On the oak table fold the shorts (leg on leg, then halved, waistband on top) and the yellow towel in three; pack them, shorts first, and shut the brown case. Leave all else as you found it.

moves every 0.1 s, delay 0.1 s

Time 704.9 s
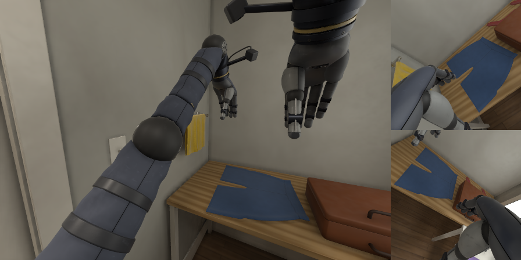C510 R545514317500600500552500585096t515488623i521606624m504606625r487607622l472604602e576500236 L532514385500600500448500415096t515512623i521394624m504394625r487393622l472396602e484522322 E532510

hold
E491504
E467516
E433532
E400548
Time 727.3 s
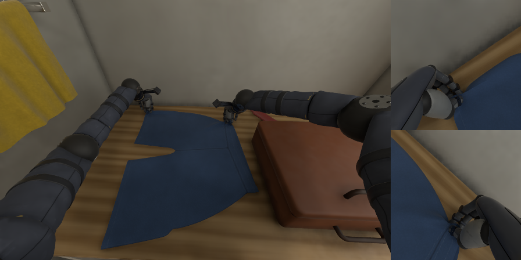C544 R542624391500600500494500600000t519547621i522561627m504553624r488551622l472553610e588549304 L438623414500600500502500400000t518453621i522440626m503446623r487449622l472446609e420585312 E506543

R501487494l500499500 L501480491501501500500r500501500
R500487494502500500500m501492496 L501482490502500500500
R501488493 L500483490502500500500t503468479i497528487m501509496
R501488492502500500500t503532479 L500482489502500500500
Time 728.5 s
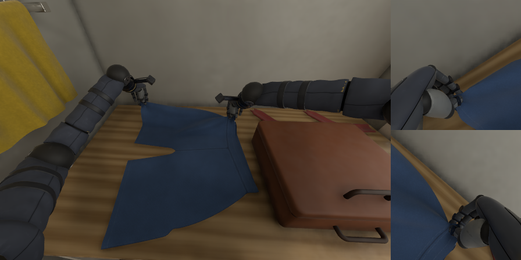C544 R542609383499600509494491599000t518547621i521561627m504553624r488550622l472552609e598538297 L439601399499600510502510400000t518453621i521440627m505447624r488450622l473448609e405586304 E506543

R501490489502500500500 L500485484503500500500
R500489489502500500500 L501485484503500500500e488497493
R500490489503500500500 L500486483502500500500
R501490489503500500500 L501486482502500500500
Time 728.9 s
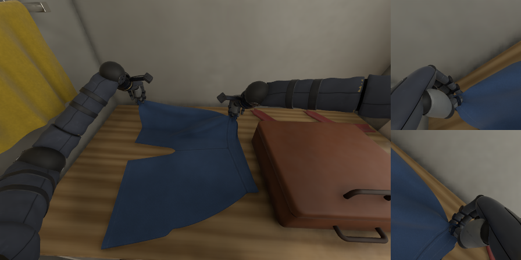C544 R542605378499599513494487599000t518547621i521561627m504553624r488550622l472552609e601535294 L440595393499599514502514401000t518453621i521440627m505447624r488450622l473448609e400586301 E506543

R501491488502500500500 L501487481502500500500
R501491487502500500500e507492492 L501487481502500500500
R500492488502499500500e506492492 L501488482502500500500
R500493490502500500500 L500490484502500500500
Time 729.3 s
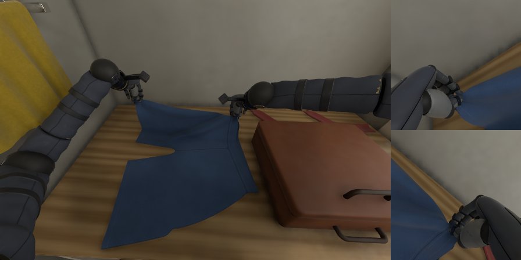C544 R543601373499599517494483598000t518548621i521561627m504553624r488550622l472552609e604532291 L440589385499598517502517402000t518453621i521440627m505447624r488450622l473448609e396585298 E506543

R500496492 L500493489
R500497496501500500500 L501496494
R501499498 L500498497
L500499499
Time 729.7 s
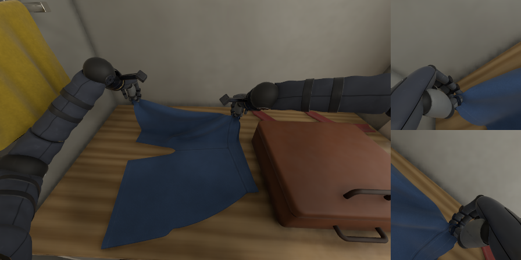C544 R543599371499598519494481598000t518548621i521561627m504553624r488550622l472552609e606531290 L440587381499598519502519402000t518453621i521440627m505447624r488450622l473448609e394585296 E506543

hold
hold
hold
R501500501 L501500502 B499500501
R501500503 L501500503 B497500501
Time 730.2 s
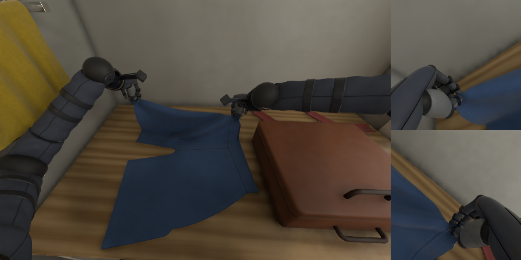C544 R543599371499598519494481598000t518548621i521561627m504553624r488550622l472552609e606531290 L440587381499598519502519402000t518453621i521440627m505447624r488450622l473448609e394585297 E506543

R501500504 L501500504 B495500502
R501499505 L501499506 B494500503
R502499506 L502499508 B493500504
R503499508 L504500509 B491500504
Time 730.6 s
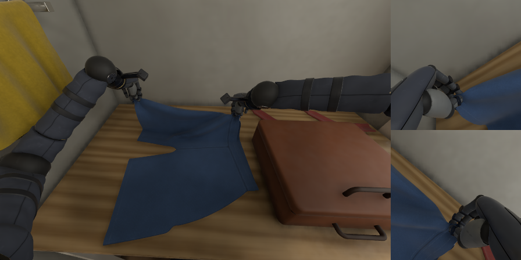C544 R544599373499598519494481598000t518548621i521561627m504553624r488550622l472552609e605532291 L441587384499598519502519402000t518453621i521440627m505447624r488450622l473448609e396585298 E506543

R504500509500501500500 L505500510501501500500 B490500505
R504499509 L505499512 B488500506
R505499510 L505499513 B487500506
R506499512501501500500 L506499515500501500500 B486500506
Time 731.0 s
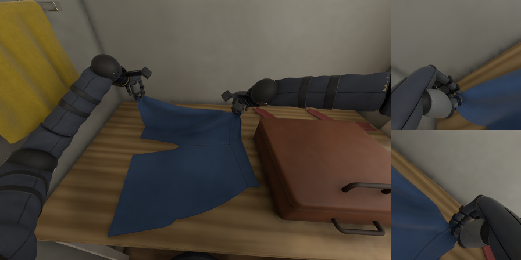C544 R545599377499598519495481598000t518548621i521561627m504553624r488550622l472552609e604532292 L443587389499598519502519402000t518453621i521440627m505447624r488450622l473448609e400584301 E506543

R508500512 L508499516 B486500507
R508500513500501500500 L508500517500501500500 B485500507
R508500514500502500500 L508500517 B484500507
R508499514 L509499518501501500500 B483500507
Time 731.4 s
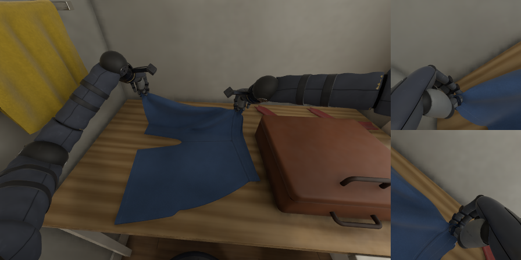C544 R549599383500598519497481598000t518548621i521561627m504553624r488550622l472552609e603534293 L446587396499598519500519402000t518453621i521440627m505447624r488450622l473448609e405583305 E506543

R509499513 L510499518 B483500508
R510499513500501500500 L510500518500501500500 B483500508
R510500514500502500500 L510500518500502500500 B483500508
R510500514 L511500519 B483500507
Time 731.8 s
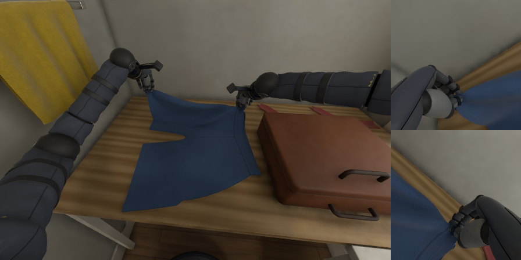C544 R552599389500598519499481598000t518548621i521561627m504553624r488550622l472552609e601535294 L450587404500598519498519402000t518453621i521440627m505447624r488450622l473448609e412580310 E506543

R510499513501502500500 L511499518501501500500 B483500507
R510499513 L511499517501501500500 B484500507
R510500512500501500500 L510499516 B485500507
R509500512500501500500 L510500517500501500500 B485500506
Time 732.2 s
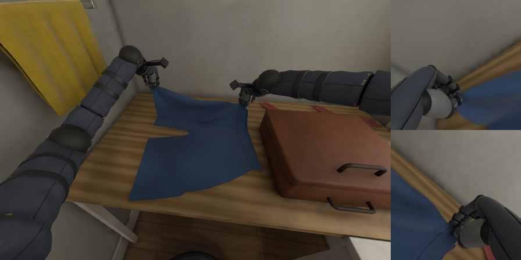C544 R557599395500598519501481598000t518548621i521561627m504553624r488550622l472552609e600537296 L455587412500598519496519402000t518453621i521440627m505447624r488450622l473448609e420577314 E506543

R509500511500502500500 L510500516500502500500 B486500506
R509499509 L510499514 B487500506
R508499509 L509499513501501500500 B488500505
R508500508500501500500 L509500512 B489500504
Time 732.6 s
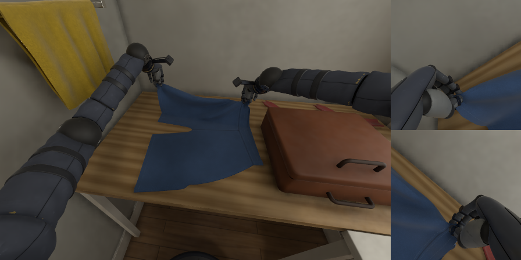C544 R560599399501598519503481598000t518548621i521561627m504553624r488550622l472552609e599539297 L459587419501598519494519402000t518453621i521440627m505447624r488450622l473448609e427573317 E506543

R508500507 L509499510501501500500 B490500504
R507499506501501500500 L507500508 B492500503
R506499504501501500500 L506500507500501500500 B493500503
R505500503 L505499506 B495500502
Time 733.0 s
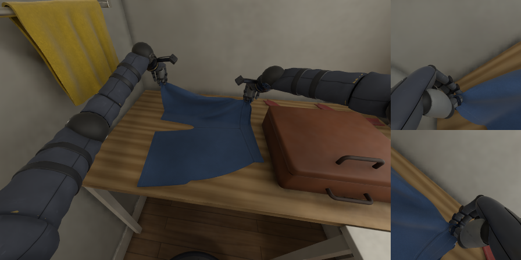C544 R563599402501598520504480598000t518548621i521561627m504553624r488550622l472552609e598540298 L462587422501598519493519402000t518453621i521440627m505447624r488450622l473448609e432570319 E506543

R505500502500501500500 L505499504 B496500501
R504500501 L504500502
R503500499 L504500501500501500500
R502500499
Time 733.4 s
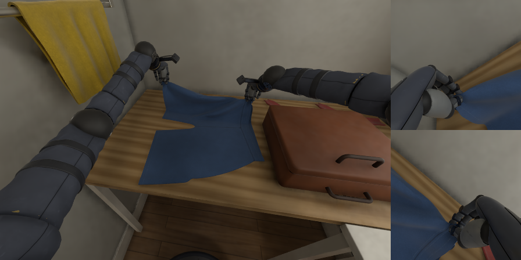C544 R565599402501598519505480598000t518548621i521561627m504553624r488550622l472552609e599540298 L464587424501598519492519402000t518453621i521440627m505447624r488450622l473448609e435569319 E506543

hold
hold
hold
R500499499 L500498498
R500499498501500500500 L500497496501500500500
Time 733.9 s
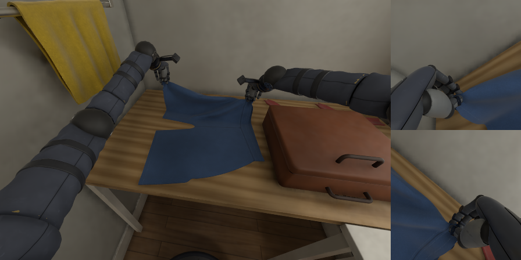C544 R565599402501598519505480598000t518548621i521561627m504553624r488550622l472552609e599540298 L464587424501598519492519402000t518453621i521440627m505447624r488450622l473448609e435569319 E506543

R500497495502501500500 L500494492502500500500
R500496493503501500500 L500491488503500500500
R500495492503501500500 L500488485503500500500
R500495491504501499500 L499487483503499499500
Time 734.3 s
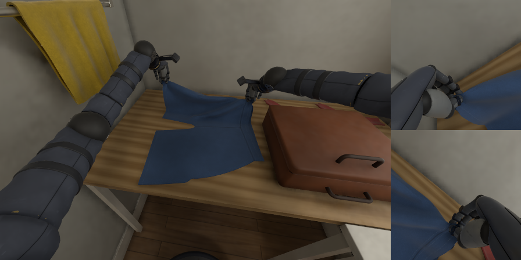C544 R565598400501597523506477597000t518548621i521561627m504553624r488550622l472552609e601539296 L464584420501598522492522403000t518453621i521440627m505447624r488450622l473448609e429573318 E506543

R500495491504501499500 L499487483504499499500
R500496491503501500500 L500487483504500500500
R500496491503501500500 L500487483504500500500
R500496491504501500500 L500487483503500499500
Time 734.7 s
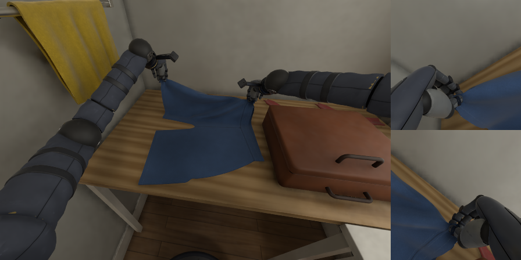C544 R565596397502596528507472596000t518548621i521561627m504553624r488550622l472552609e605537293 L464578413501596528493528404000t518453621i521440627m505447624r488450622l473448609e423576315 E506543

R500495491504501499500 L500487483503500499500
R499495490504501499500 L500487483504500500500
R500495490504500500500 L500487483504500500500
R500495491504500500500 L499486483503500500500
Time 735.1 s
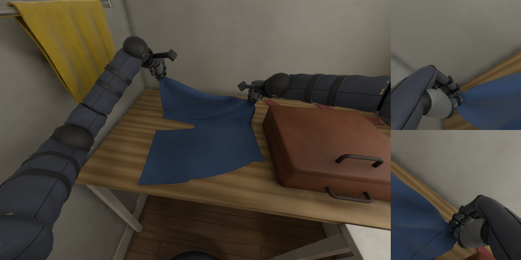C544 R565594393503594533508467594000t518548621i521561627m504553624r488550622l472552609e608537290 L464573406502594534493534406000t518453621i521440627m505447624r488450622l473448609e418578313 E506543

R500495491503501500500 L500487482503499499500
R500496491503501500500 L500487483504499499500
R499496491504501500500 L500487483504500500500
R500496491504501499500 L499487483504500500500
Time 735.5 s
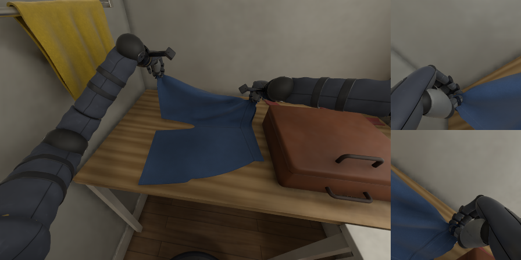C544 R565592389504592538509462592000t518548621i521561627m504553624r488550622l472552609e612537288 L464567399503592539494539408000t518453621i521440627m505447624r488450622l473448609e414579311 E506543

R500496492503501499500 L500488485503500500500
R500496493503501500500 L500490487502500500500
R500497495 L500492491502500500500
R500499497501500500500 L500495494e494497498
